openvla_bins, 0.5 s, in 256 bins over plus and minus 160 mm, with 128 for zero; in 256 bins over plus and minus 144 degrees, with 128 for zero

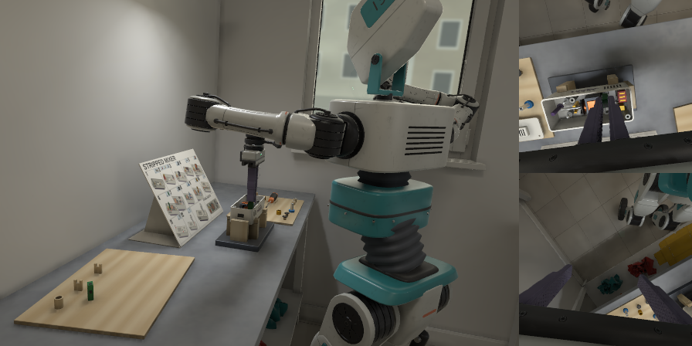R 446 -73 1412, -6 98 19, -82 6 -57, 128. L -27 83 1252, -6 98 20, -25 17 -95, 11. Base. Camera 486, 6 -98 -20

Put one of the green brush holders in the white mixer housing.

128 128 128 128 128 128 255 127 141 130 128 128 128 1 128 128 128
